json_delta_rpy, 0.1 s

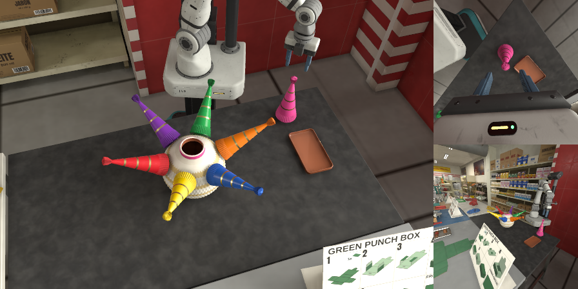R 245 401 287, 1 0 -100, 35 94 0, 60. Base. Camera 1399 169 1290, -61 -3 -79, -7 100 1

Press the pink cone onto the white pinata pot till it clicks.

{"arm": {"position": {"x": 0.5, "y": 0.0, "z": -11.0}}}
